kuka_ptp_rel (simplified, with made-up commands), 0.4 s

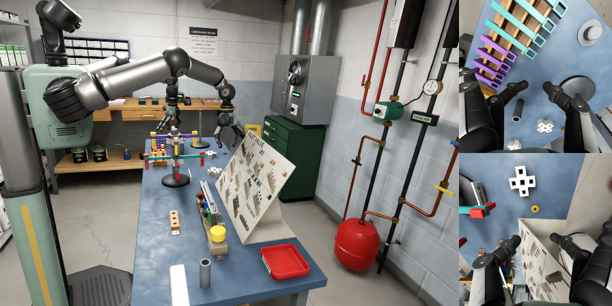R joints 114 5 -134 58 -73 38 146, 670 -169 185, -1 -12 -99, 99 -15 1, 49, tips 0 -34 144, 23 103 129, 0 32 146, -23 103 129. L joints 114 42 -132 75 -69 24 -44, 610 398 121, 0 0 -100, 97 26 -1, 24, tips 0 22 145, 23 -100 132, 0 -20 147, -23 -103 129. Torso joints 740. Base. Camera 74 -1150 564, 50 80 -35, 86 -51 5

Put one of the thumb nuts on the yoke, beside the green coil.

R: PTP_REL {A1 -9.69, A2 -0.61, A3 1.33, A4 -3.17, A5 3.34, A6 -7.42, A7 1.61}
R: GRIP(48.9)
L: PTP_REL {A1 0.10, A2 0.01, A3 0.02, A4 0.12, A5 -0.07, A6 -0.02, A7 0.06}
L: GRIP(23.9)
